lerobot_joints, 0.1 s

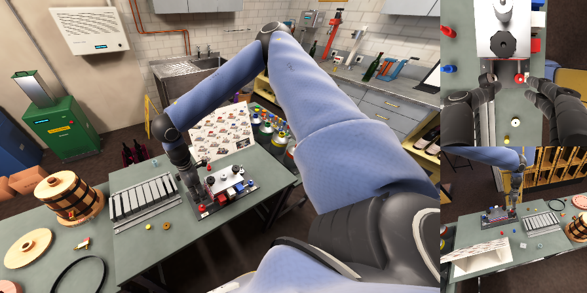R joints 105 30 -120 129 -73 3 9, 531 -155 136, -9 -15 -99, -99 6 8, 47, tips 0 -35 176, 15 35 178, -15 33 178. Torso joints 794. Base. Camera 129 -47 777, 64 -36 -67, -49 -87 0
{"j1.pos": 105.2, "j2.pos": 29.6, "j3.pos": -119.6, "j4.pos": 129.2, "j5.pos": -73.0, "j6.pos": 2.6, "j7.pos": 8.9, "grip.pos": 31, "thumb_x.pos": 0.0, "thumb_y.pos": -35.5, "thumb_z.pos": 176.3, "index_x.pos": 15.2, "index_y.pos": 34.6, "index_z.pos": 178.3, "middle_x.pos": -15.2, "middle_y.pos": 33.5, "middle_z.pos": 177.6, "t1.pos": 794.3, "forward.pos": 0.0, "left.pos": 0.0, "turn_left.pos": 0.0}

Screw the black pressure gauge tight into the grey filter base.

{"j1.pos": 105.8, "j2.pos": 29.2, "j3.pos": -120.7, "j4.pos": 126.2, "j5.pos": -72.0, "j6.pos": 3.5, "j7.pos": -2.0, "grip.pos": 25, "thumb_x.pos": 0.0, "thumb_y.pos": -31.5, "thumb_z.pos": 177.3, "index_x.pos": 15.2, "index_y.pos": 29.4, "index_z.pos": 177.4, "middle_x.pos": -15.2, "middle_y.pos": 29.5, "middle_z.pos": 178.6, "t1.pos": 794.7, "forward.pos": -0.2, "left.pos": -0.1, "turn_left.pos": 0.0}
